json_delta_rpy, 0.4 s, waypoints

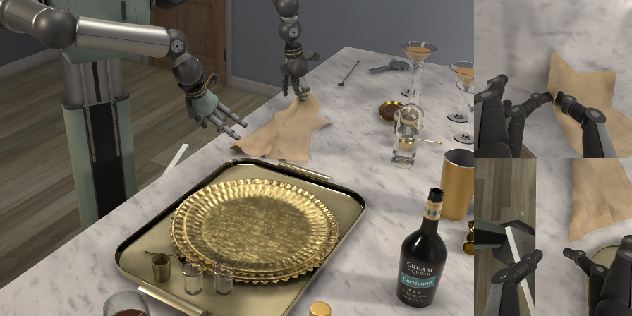R 437 206 96, -23 39 -89, 83 55 3, 33, tips 0 -26 145, 23 103 129, 0 24 147, -23 101 131. L 294 613 52, 14 16 -98, 99 -9 13, 0, tips 0 11 143, 23 -78 145, 0 -6 143, -23 -77 145. Camera 1801 -417 861, -77 40 -50, 46 89 0

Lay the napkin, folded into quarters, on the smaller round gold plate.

{"right": {"position": {"x": 3.3, "y": 4.3, "z": -1.6}, "rotation": {"roll": 0.8, "pitch": -0.6, "yaw": 0.0}, "thumb": {"thumb_x": 0.0, "thumb_y": -0.5, "thumb_z": -0.2}, "index": {"index_x": 0.0, "index_y": 0.5, "index_z": -0.2}, "middle": {"middle_x": 0.0, "middle_y": 0.8, "middle_z": 0.6}, "ring": {"ring_x": 0.0, "ring_y": 2.4, "ring_z": -2.4}}, "left": {"position": {"x": -0.2, "y": -0.9, "z": -2.2}, "rotation": {"roll": 0.4, "pitch": 0.0, "yaw": 0.0}, "thumb": {"thumb_x": 0.0, "thumb_y": -15.0, "thumb_z": -7.0}, "index": {"index_x": 0.0, "index_y": -2.0, "index_z": -1.0}, "middle": {"middle_x": 0.0, "middle_y": 21.0, "middle_z": -11.0}, "ring": {"ring_x": 0.0, "ring_y": -3.0, "ring_z": -1.0}}}
